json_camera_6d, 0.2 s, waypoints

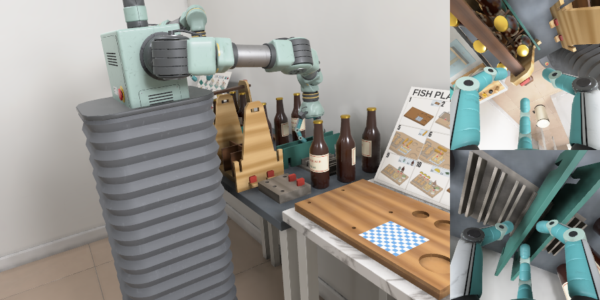R 331 -42 1411, 11 94 31, -44 -24 87, 42, tips 0 -29 147, 25 14 147, -25 15 147. L -85 -306 1551, 13 95 29, 44 21 -87, 63, tips 0 39 147, 34 -20 147, -34 -20 147. Base. Camera 538, -11 -94 -31
{"right": {"position": [0.331, -0.042, 1.411], "rotation": [-0.892, 0.233, -0.388, -0.439, -0.238, 0.866], "gripper": 0.042, "thumb": [0.000, -0.029, 0.147], "index": [0.025, 0.014, 0.147], "middle": [-0.025, 0.015, 0.147]}, "left": {"position": [-0.085, -0.306, 1.551], "rotation": [0.889, -0.238, 0.392, 0.441, 0.209, -0.873], "gripper": 0.063, "thumb": [0.000, 0.039, 0.147], "index": [0.034, -0.020, 0.147], "middle": [-0.034, -0.020, 0.147]}, "base": [0.000, 0.000, 0.000]}

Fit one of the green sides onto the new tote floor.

{"right": {"position": [0.334, -0.030, 1.414], "rotation": [-0.892, 0.234, -0.387, -0.438, -0.237, 0.867], "gripper": 0.042, "thumb": [0.000, -0.029, 0.147], "index": [0.025, 0.014, 0.147], "middle": [-0.025, 0.015, 0.147]}, "left": {"position": [-0.085, -0.306, 1.551], "rotation": [0.889, -0.238, 0.392, 0.441, 0.210, -0.873], "gripper": 0.062, "thumb": [0.000, 0.040, 0.146], "index": [0.035, -0.020, 0.147], "middle": [-0.035, -0.020, 0.147]}, "base": [0.000, 0.000, 0.000]}
